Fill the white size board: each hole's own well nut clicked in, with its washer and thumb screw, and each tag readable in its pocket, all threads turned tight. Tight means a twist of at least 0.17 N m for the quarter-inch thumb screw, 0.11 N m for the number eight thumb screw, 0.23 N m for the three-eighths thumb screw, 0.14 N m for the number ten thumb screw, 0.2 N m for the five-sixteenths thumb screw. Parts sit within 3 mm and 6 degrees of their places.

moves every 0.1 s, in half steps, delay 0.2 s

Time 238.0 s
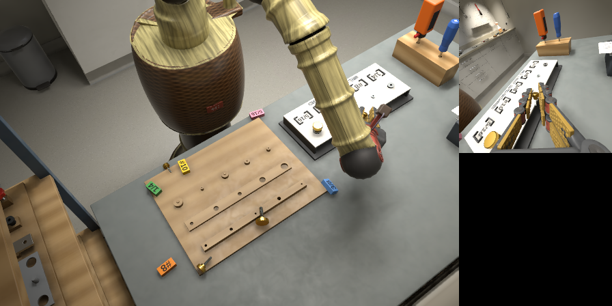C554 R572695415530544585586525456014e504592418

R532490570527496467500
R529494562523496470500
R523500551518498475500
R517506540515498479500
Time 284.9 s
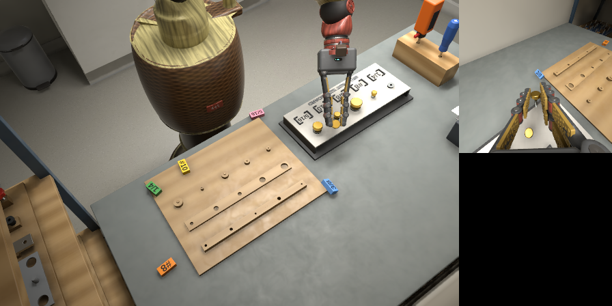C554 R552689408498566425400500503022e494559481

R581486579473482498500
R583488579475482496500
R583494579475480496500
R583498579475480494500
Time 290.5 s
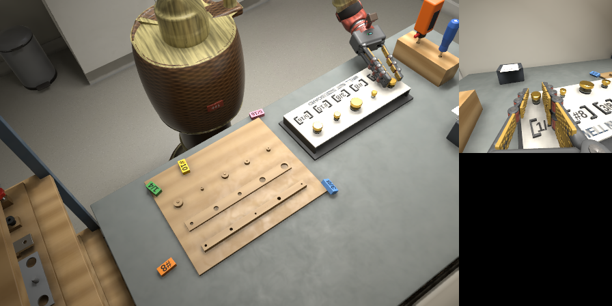C554 R600701455531520407405500468031e526597511

R496478501
R496476501
R496472501502500502500
R498470500505498505500
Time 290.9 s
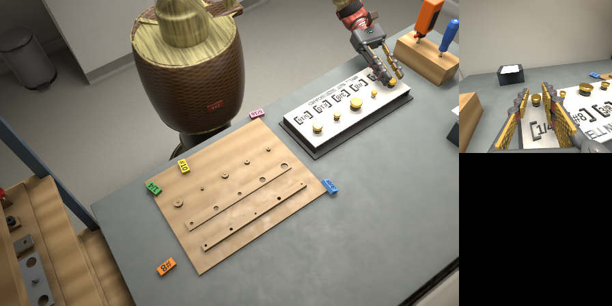C554 R600699455531520407405500468031e525595511

R498470500510498509500
R498474500515498514500
R500478498519498519500
R499482496524494522500
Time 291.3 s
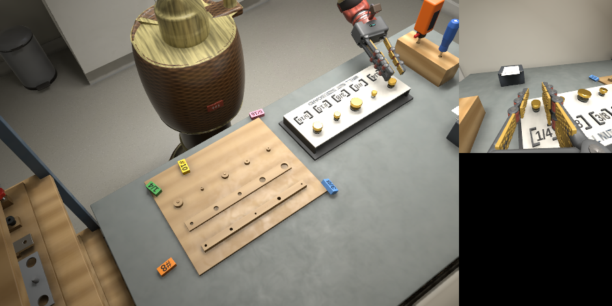C554 R600694455531526408406498467031e522589510

R499486496529492526500
R497488496531492527500
R498490498533490529500
R497494496533490529500
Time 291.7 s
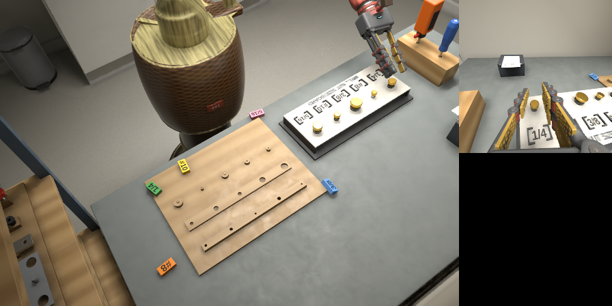C554 R600692454529546416408488462031e518577507

R498496498533488529500
R498498498535488526500
R500496498535486524500
R497496496535486524500
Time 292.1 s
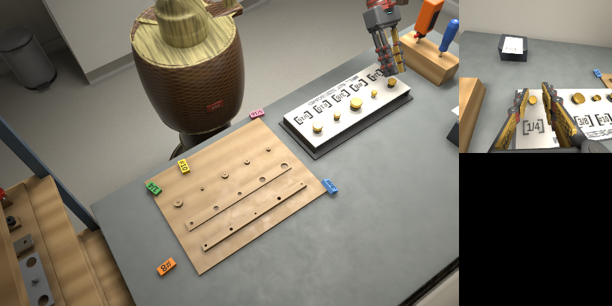C554 R600691453524568431415480451031e514566501

R498498498535484524500
R498498498536484522500
R498498498536482520500
R495500497536482520500
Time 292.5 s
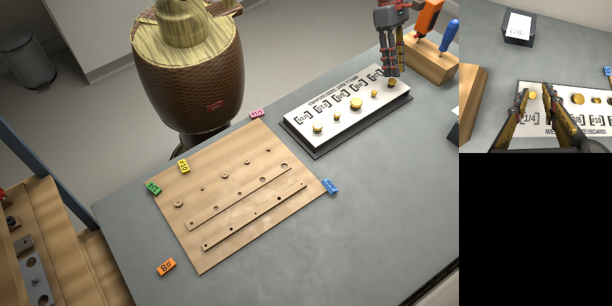C554 R600691453517586451425479438031e513559494

R496502499536480518500
R500502498538480518500
R498506500535482516500
R498508500533484513500
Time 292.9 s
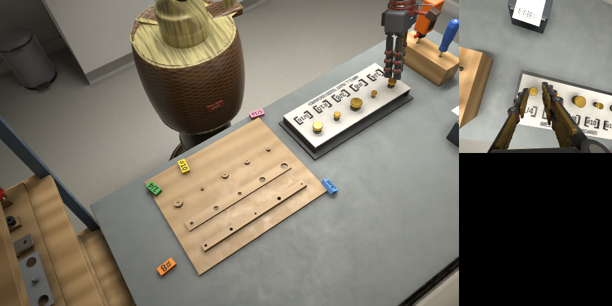C554 R601692452509596475436486424031e515557486

R496508503526486510500
R496506501521490506500
R496504503513494506500
R494504501509496503500
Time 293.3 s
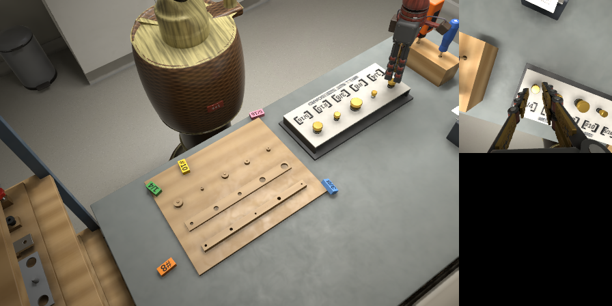C554 R601694452502600495445497416031e518560478

R496500501
hold
hold
hold
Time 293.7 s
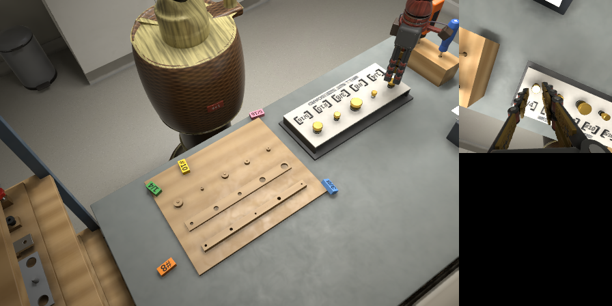C554 R601695452500600501447501415031e519562476

hold
R496504501498498500500
R496510501498496500500
R496520501
R496522499500496500500
R496520499
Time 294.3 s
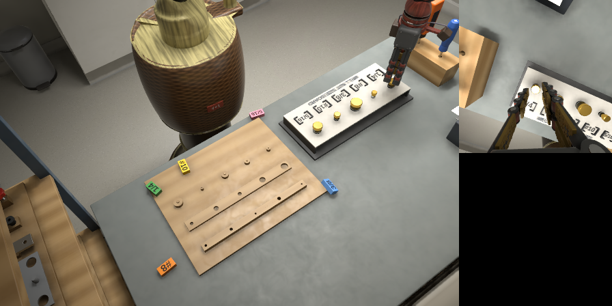C554 R601696452500600500449500414031e520562476

R498512500
R498504502
R496500503
hold
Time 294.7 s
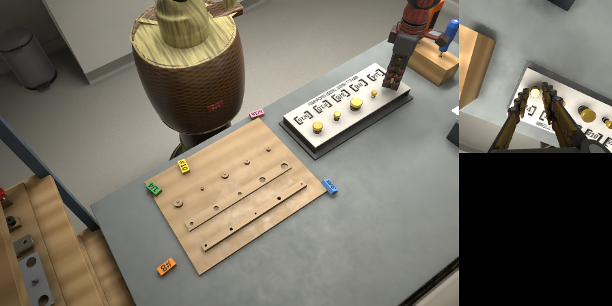C554 R601701451500600500450500413031e522565475

R496496501500500500469
hold
hold
hold
hold
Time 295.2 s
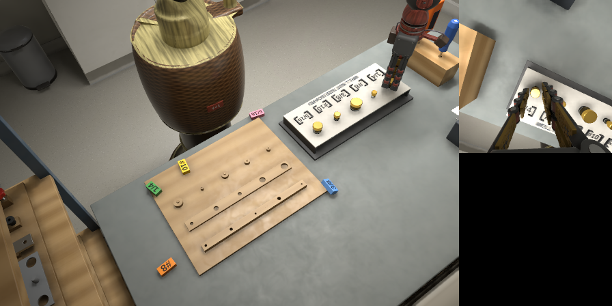C554 R600701451500600500450500413031e522565475

hold
hold
hold
hold
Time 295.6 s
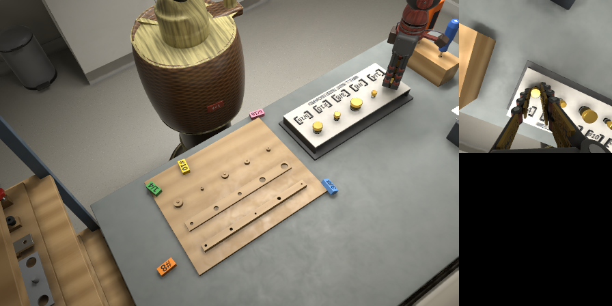C554 R601701452500600500450500413022e522565475

hold
hold
hold
R496496501498546500500
R496496501498592500500
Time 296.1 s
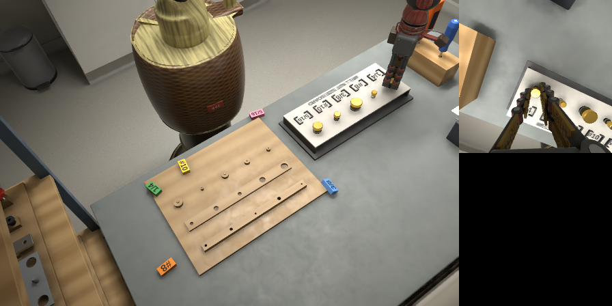C554 R601701452500600500450500413021e522565475

R496496501500618500500
R496496501500618500500
R496496499498618500500
R496496501498618500500
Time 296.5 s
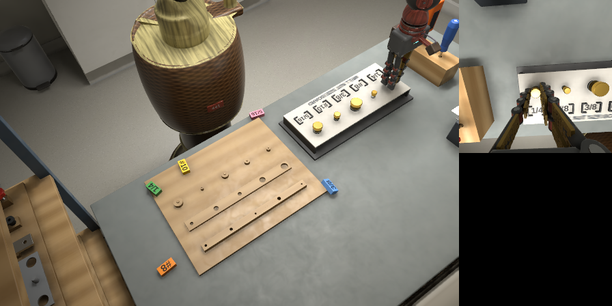C554 R601701452500600500410500457021e522565475

R496496501498618500500
R496496501500618500500
R496496501500618500500
R494496501500620500500
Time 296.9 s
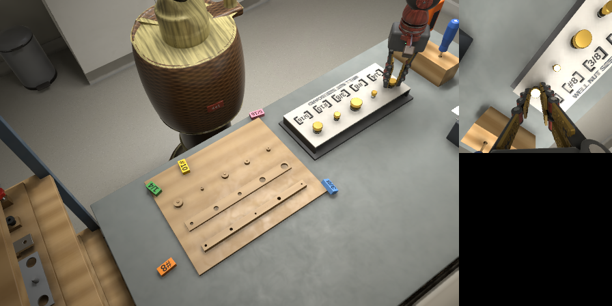C554 R601701452500600500407500537021e522565475

R494494501500620500500
R494494501500618500500
R494494501500618500500
R494494501500618500500
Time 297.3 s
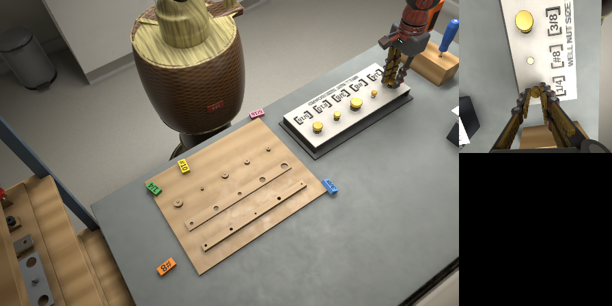C554 R601701451500600500464500593021e522565475

R494494501500620500500
R496494501500620502500
R496494503500618502500
R496494503498618500500
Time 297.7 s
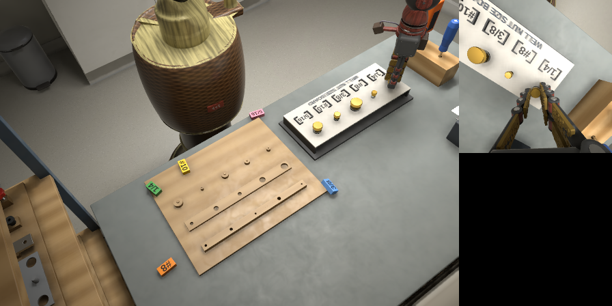C554 R601701451501600500545500590021e521565475

R496494503498618500500
R496494503500618500500
R496494503500618500500
R496494503500618500500
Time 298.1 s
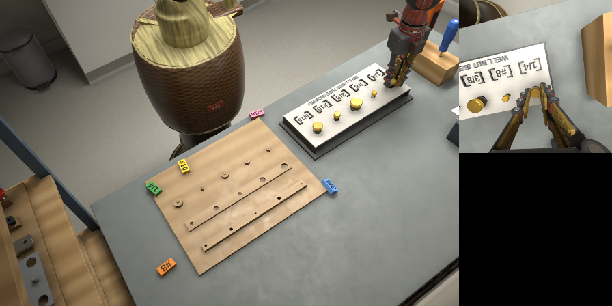C554 R601702451500600500596500528021e522565475

R496494503500618500500
R496494501500620500500
R496494501500620500500
R498494500500618500500
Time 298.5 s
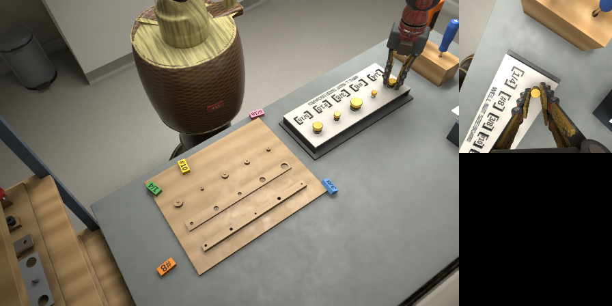C554 R600702451500600500586500449021e521565475

R498494500498618500500
R498494500498612500510
R498494500500580500509
R496494501500542500500
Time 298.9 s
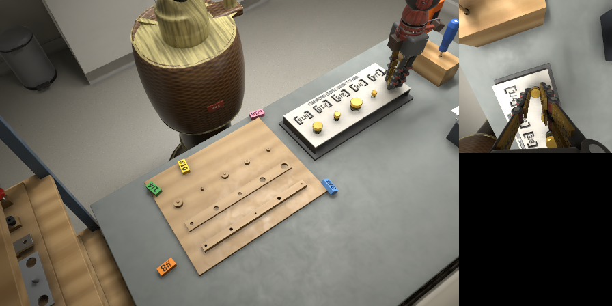C554 R601702452500600500521500402021e521565475

hold
R498496502500496500500
R498496502500454500500
R498496500500412500500
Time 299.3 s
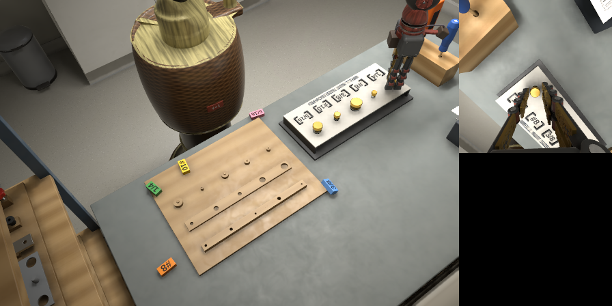C554 R600701451500600500493500400031e521565475

R496496501500386500500
R496496501500382500500
R498496502500382500500
R498496500500382500500
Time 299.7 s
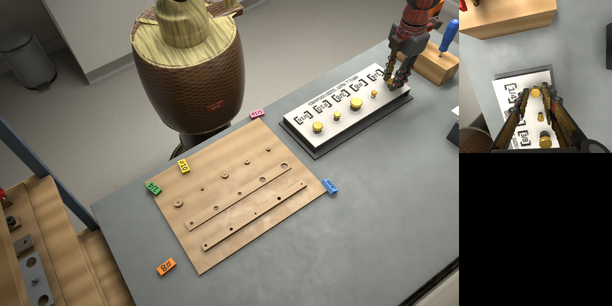C554 R600701451500600500551500414030e522565475

R498496500502382500500
R496496501502382500500
R496496501500382500500
R496496501500382500500
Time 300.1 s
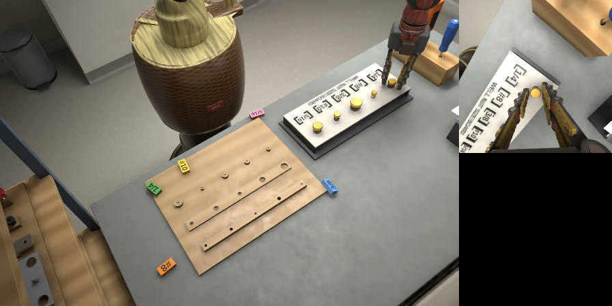C554 R601701451500600500598500479030e522565475

R498496502500382500500
R498496500500380500500
R498496500500380500500
R496496501502382500500
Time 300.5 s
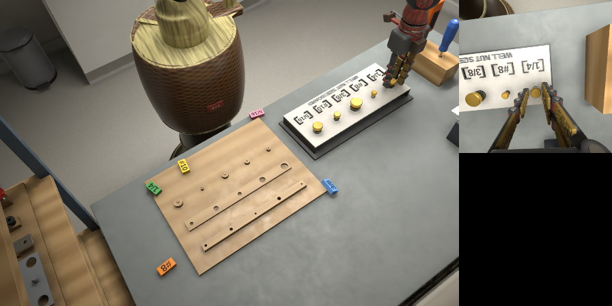C554 R601701452500600500582500557030e521565475

R496496501502382500500
R496496501500382500500
R498496500500382500500
R498496502500382500500
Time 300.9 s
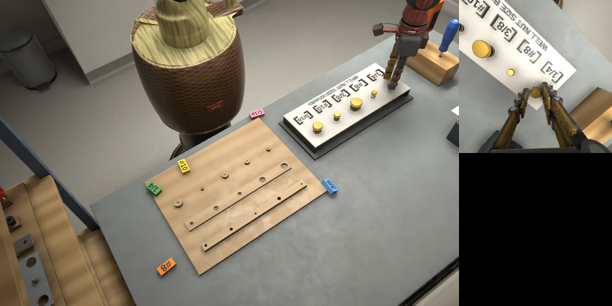C554 R600701451500600500513500599030e521565475

R498498502500382500500
R496496503500382500500
R496496501500382500500
R496496501500382500500
